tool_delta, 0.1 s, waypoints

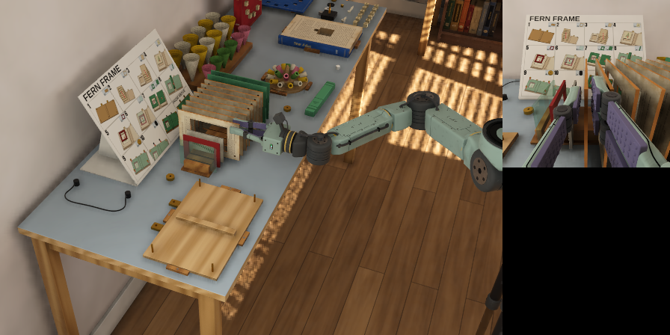R -24 1099 1521, -93 0 38, 38 0 93, 13. Base. Camera 1220, 1 63 77, 100 -1 0

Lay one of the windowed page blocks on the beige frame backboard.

R500500500499499500487 B500500500
